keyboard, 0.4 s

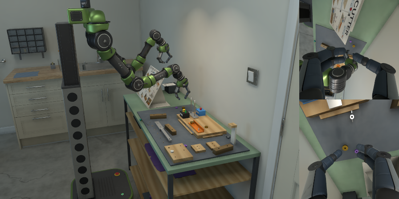R 228 660 1873, 0 100 -1, -99 -1 -14, 35, tips 0 -26 145, 12 25 146, -12 26 147. L 109 420 2019, 6 99 -10, 86 0 51, 15, tips 0 16 130, 12 -15 131, -12 -16 130. Base. Camera 778, -1 34 94, 100 3 0

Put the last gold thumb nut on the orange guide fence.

R> d7 f40 w19 q4 x1
